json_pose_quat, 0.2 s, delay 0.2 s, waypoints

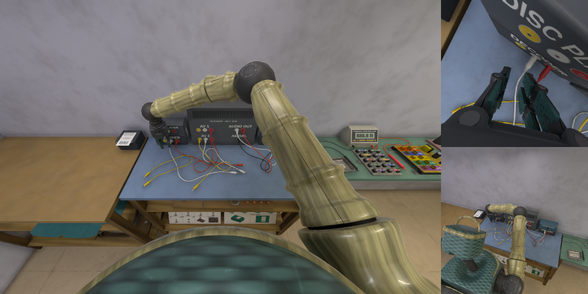R 744 321 82, 12 4 -99, 30 -95 0, 26. Base. Head 0 46. Camera 131 0 682, 70 0 -72, 0 -100 0
{"arm": {"position": [0.744, 0.321, 0.082], "rotation": [0.010, -0.987, -0.150, -0.062], "gripper": 0.026}, "base": [0.000, 0.000, 0.000], "head": [-0.003, 0.801]}

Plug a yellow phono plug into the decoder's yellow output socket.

{"arm": {"position": [0.694, 0.341, 0.082], "rotation": [0.027, -0.878, -0.475, -0.047]}, "head": [-0.009, 0.798]}
